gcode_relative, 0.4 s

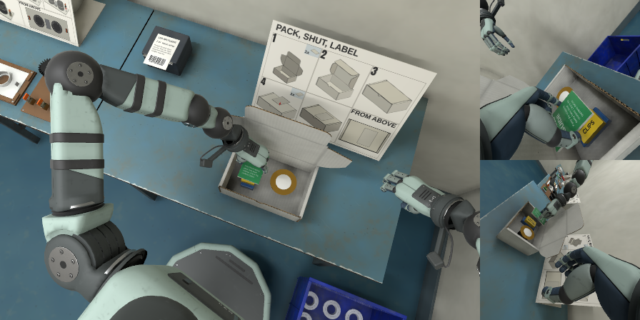R 523 -211 1047, 17 6 -98, 19 98 9, 40, tips 13 13 105, 18 65 105, 3 66 105, -10 66 102. L 436 103 914, 0 0 -100, -24 97 0, 38, tips 13 -5 104, 13 -74 107, 5 -38 53, -8 -36 47. Base. Camera 211 -20 1777, 24 18 -95, 58 -82 -1

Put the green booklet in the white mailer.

T1 G91 G1 X-0.3 Y-0.1 Z0.4 A0.0 B0.0 C0.0 S40.1
T2 G91 G1 X-1.6 Y-0.9 Z-16.1 A0.0 B0.0 C0.0 S23.1
